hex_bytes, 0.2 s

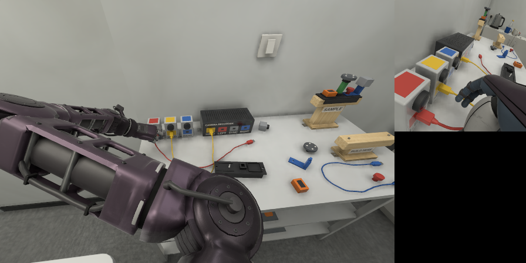R -187 445 475, -2 92 40, 99 -2 11, 47, tips 12 9 104, 20 69 106, 5 69 105, -8 34 55, -18 33 50. Base. Head -75 41. Camera 528, 0 66 75, 100 0 0

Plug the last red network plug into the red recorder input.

7CF9017CC7B67CF8AE5207FF7E680080081A80080081A800800800800800800800800800800800800
